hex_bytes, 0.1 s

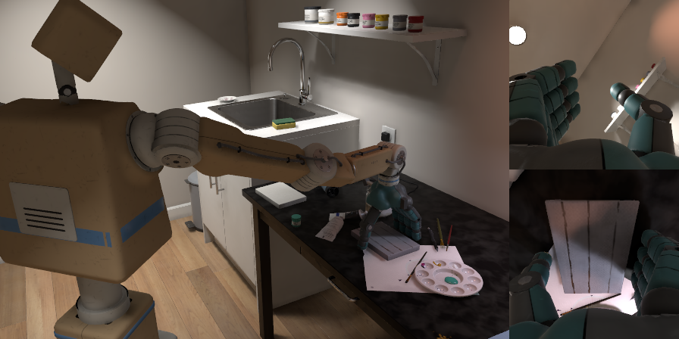R 373 745 1269, 1 100 1, 90 -1 43, 149, tips 0 -89 181, 43 86 184, 14 86 184, -14 86 184, -43 86 184. L -443 434 1587, 57 -82 -3, 79 56 -26, 55, tips 0 42 181, 43 -39 184, 14 -39 184, -14 -39 184, -43 -39 184. Camera 1525, -2 37 93, 100 5 0

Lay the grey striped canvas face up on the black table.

80280080F8008008000F78007CC7E3800800800800800800800800800800800800800800800800800800A56800800800800800800800800800800800800800800800
